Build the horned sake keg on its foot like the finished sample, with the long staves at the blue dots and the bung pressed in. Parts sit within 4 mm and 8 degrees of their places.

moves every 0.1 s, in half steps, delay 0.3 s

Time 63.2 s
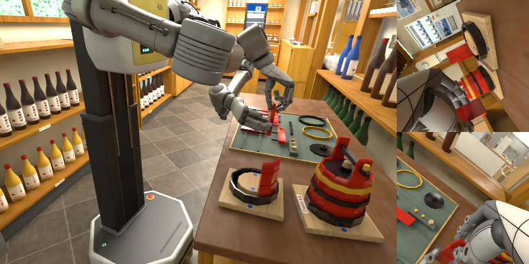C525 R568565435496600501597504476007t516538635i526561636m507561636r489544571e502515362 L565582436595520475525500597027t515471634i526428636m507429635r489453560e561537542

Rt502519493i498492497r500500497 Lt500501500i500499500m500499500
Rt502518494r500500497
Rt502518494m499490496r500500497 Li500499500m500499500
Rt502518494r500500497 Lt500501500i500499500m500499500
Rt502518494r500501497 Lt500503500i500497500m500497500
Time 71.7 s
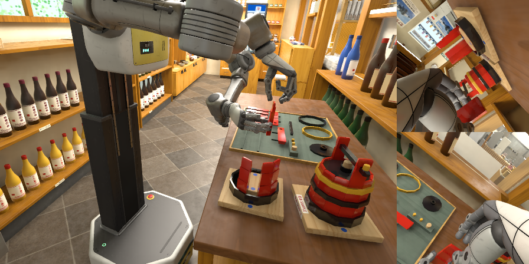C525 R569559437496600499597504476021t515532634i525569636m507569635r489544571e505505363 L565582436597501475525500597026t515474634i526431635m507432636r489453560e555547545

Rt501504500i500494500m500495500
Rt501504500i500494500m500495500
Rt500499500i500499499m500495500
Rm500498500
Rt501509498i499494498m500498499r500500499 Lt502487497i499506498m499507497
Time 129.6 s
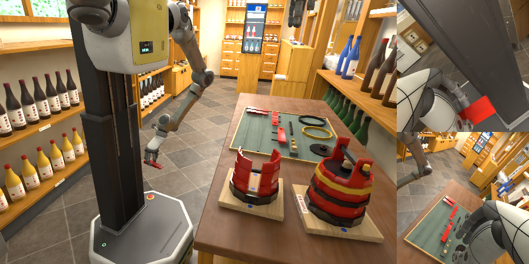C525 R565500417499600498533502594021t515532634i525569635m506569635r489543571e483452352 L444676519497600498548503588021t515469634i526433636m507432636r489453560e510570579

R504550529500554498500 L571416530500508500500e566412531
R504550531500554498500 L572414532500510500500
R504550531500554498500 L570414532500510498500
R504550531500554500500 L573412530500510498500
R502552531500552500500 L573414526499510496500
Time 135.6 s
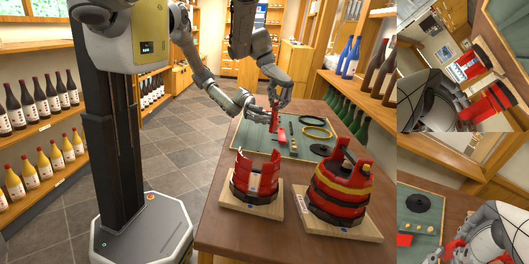C525 R574568449498600504574504432006t517538634i526561635m507560635r489543570e519465400 L571582451571501429571503571022t515471635i526432637m507431635r489453560e509573577

Rt501511497r500500497 Lt500503500i500497500m501497500
Lt499506500i500492500m500493500r500502503
Rt501511496r500501497 Lt499507499i500490499m500490500r500503507
Lt499504499m500493500r500502508
Lm500497500r500501506
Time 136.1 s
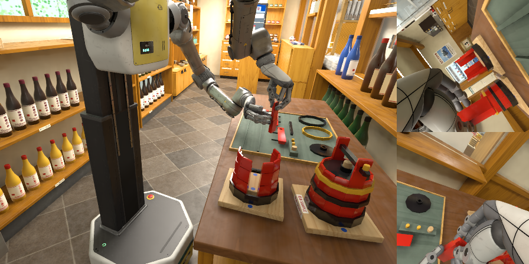C525 R574568449498600504574504432006t517539634i526561635m507561635r489543565e519465400 L571582451571501429571503571028t515473635i526429636m507429635r489453560e509573577

Rt501510497r500501498 Lr500501504
Lr500501503
Lr500500502
R501496496t501511497r500501499 L496498501
R512496485 L484498514
R522498473500496500500 L472498530
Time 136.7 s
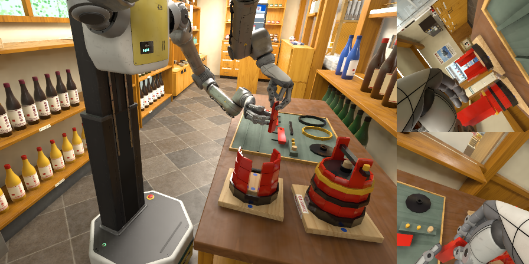C525 R574568449498600504574504432006t517539634i526561635m507560635r489545561e519465400 L571582451571501429571503571042t514478634i526420635m507420635r489457570e509573577

R513500461500476500500 L470500560507496509500
R498500457502454498500e481494435 L476502588513494522500
R479500461502440498500 L494504606521490535500
R468500465500434498500 L511506614526488544500t500499500i499501500m500501500
R464502467500430498500 L522506620530488548500i499500500
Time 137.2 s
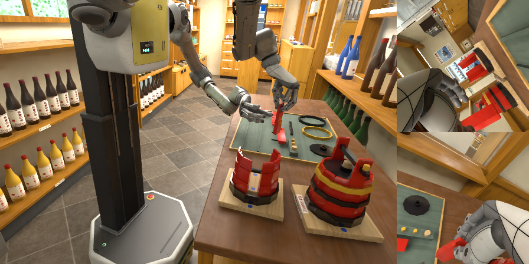C525 R578568444497600503578505438006t517539634i526561635m507561635r489546560e518466396 L567582458572505430570504572042t514479634i526420635m507420635r489456571e504570583

R464502467502428500500e458500420 L524506620530486550500t500495500i499503500m500503500r500500499
R464502469502430500500e457498428 L524508618532486549500t500498500i500502500m500501500r500500501
R464502469502430500500e457502432 L524508618532486549500t500498500m500501500r500501500
R462502469502430500500e459500442 L526508619532486549500t500501500r500500501
R464502467502430498500e464494455 L528510619530486548500
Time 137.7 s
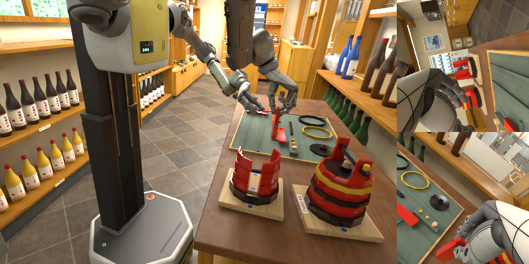C525 R571569435496600501600504493006t517539634i526561635m507561635r489546560e509464374 L570586489567548444559511580039t514477634i525421635m507422635r489456571e511536608

R464502467502430500500 L530510621530486548500
R464502467502430500500 L530510623531486551500
R464500469502428500500 L530510623531486551500
R464500469500428500500 L528514619532488549500
R464500469500430500500 L526528606530490544500
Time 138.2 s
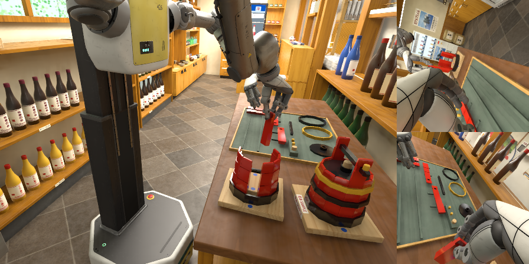C525 R562570426497600499584503554006t517539634i526561635m507560635r489546560e498463361 L576591522542585469543511590037t514476634i525423635m507423635r489457572e523498611

R464500469500430500500 L520540588525492538500
R466502469500430502500 L511548554517494524500
R466502469500430502500e513514508 L503546523509498511500
R464502469500430502500e507534491 L499528504503500504500
R462502467500430502500e504542484
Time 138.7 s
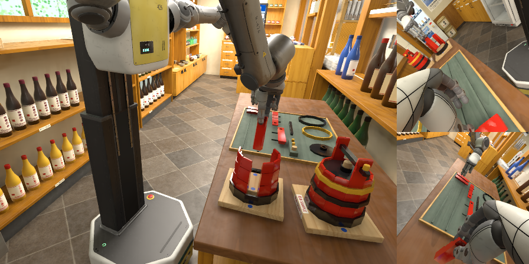C525 R553570418499600497535503594006t517539634i526561635m507560635r489546560e496459360 L582597552506600496530502595037t514476634i525423635m507423635r489457572e531493606

R462502467500428502500e504548484
R464504467500430502500e504552484
R465510463500434502500e502552484
R467516457498440500500e505538493
R475524458498460500500
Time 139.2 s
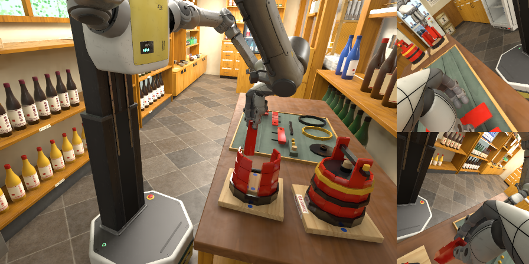C525 R545571410501600498471503596006t517539634i526561635m507560635r489546560e496466357 L583604556500600500529500596037t514476634i525423635m507423635r489457572e533498604

R482528467500480502500
R489518480500492502500
hold
hold
hold
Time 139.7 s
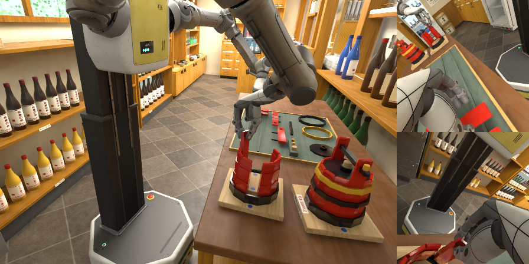C525 R538576401502600498434503575006t517539634i526561635m507560635r489546560e496475354 L583604556500600500529500596037t514476634i525423635m507423635r489457572e533498604

hold
R495504489504498503500t502513496i498494498m499494498
R492508483508496503500t502516494i498493497m499492497
R492506487508496503500t502516494i498492497
R495502493t502517494
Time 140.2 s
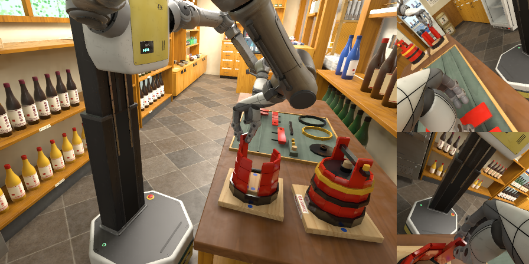C525 R538577400502600498433503574006t517539634i526561635m507560635r489546560e496475354 L583604556500600500529500596037t514476634i525423635m507423635r489457572e533498604

Rt502516494i499491497
R498498502t502516494
Rt502516494
Rt502517494
R498502498502500500500t502517494i498492497m500492496 L497504496
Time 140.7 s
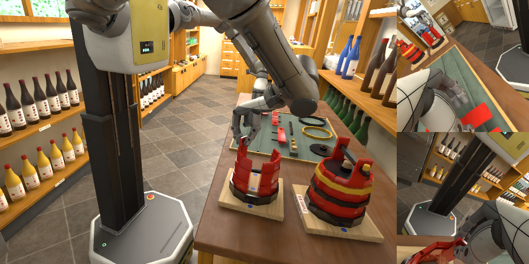C525 R537579397500600502431498573005t517539634i525561635m506560635r489546560e495478352 L583604556500600500529500596037t514476634i525423635m507423635r489457572e533498604

R498508498504500503500t502517494 L495516493
R498514498504500503500t501517494 L495526495
R498518500t501517494 L496526497
R496520499t501516494 L496522497
R496524499t501516494 L497518496
